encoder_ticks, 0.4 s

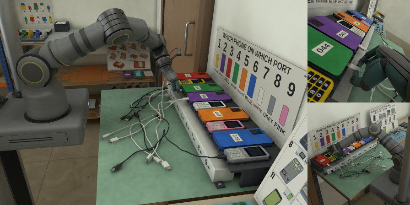R joints 7 60 57 85 95 -93 -16, 536 125 66, 33 -3 -94, -3 -100 2, 3, tips 15 28 91, 16 47 92, 6 38 52. Torso joints 565. Base. Camera 297 -776 502, 14 88 -46, 99 -15 1
2131,2728,2695,3014,3133,985,1869,3,15,28,91,16,47,92,6,38,52,565,0,0,2048

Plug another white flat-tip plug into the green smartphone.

2125,2733,2691,2997,3130,986,1859,0,16,34,88,17,40,88,6,38,52,565,0,0,2048
